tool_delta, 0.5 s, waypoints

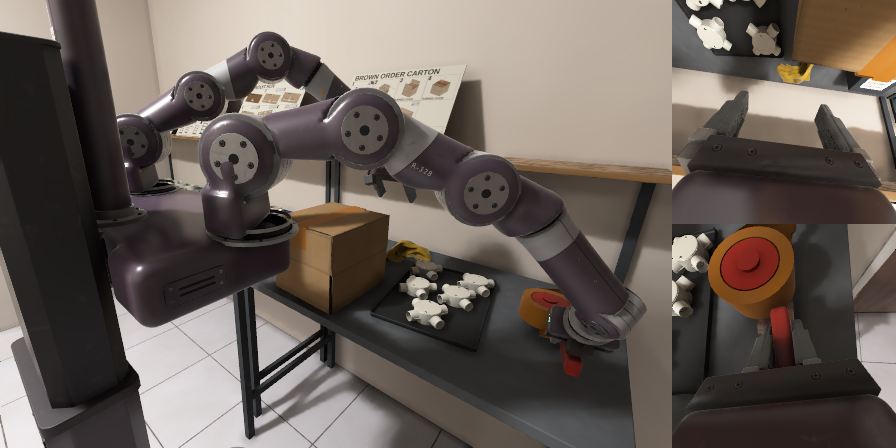R 471 402 534, 34 70 63, 88 1 -48, 26. L 177 188 891, 40 82 41, -72 1 69, 94. Base. Camera 456, 1 30 95, 100 -2 0

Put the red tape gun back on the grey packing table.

R482502521499500500490 L500500500 B500500500
